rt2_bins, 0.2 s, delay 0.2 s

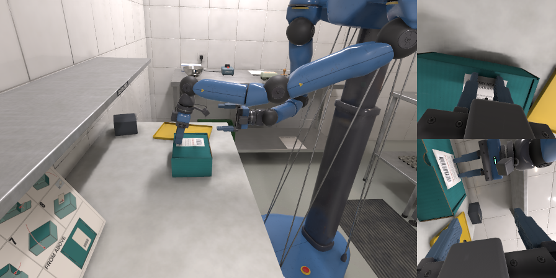R 450 -192 1008, 96 -28 0, 0 0 100, 94. L 649 -155 948, 20 -6 -98, -27 -96 0, 30. Base. Camera 872 739 1387, -33 -84 -43, -93 36 3

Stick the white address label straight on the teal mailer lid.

0 128 128 128 128 128 128 0 116 132 139 128 128 128 174 128 128 128
